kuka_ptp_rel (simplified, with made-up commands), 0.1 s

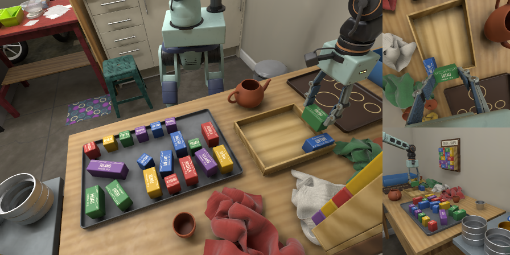R joints -41 55 -11 58 10 68 102, 556 386 914, 1 1 -100, -94 -34 -1, 69. Torso joints 335. Camera 982 67 1352, -65 -7 -75, -2 100 -8

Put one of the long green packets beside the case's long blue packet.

PTP_REL {A1 0.00, A2 0.27, A3 -0.04, A4 0.19, A5 0.01, A6 -0.37, A7 0.11}
GRIP(66.0)
